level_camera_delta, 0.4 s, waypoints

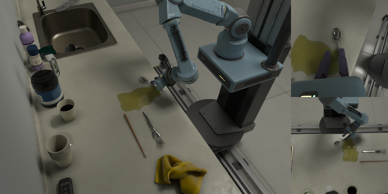R 54 798 883, -64 62 46, 59 1 81, 23. Camera 840, 0 72 69, 100 0 0

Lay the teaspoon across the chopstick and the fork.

R492524505500500500500
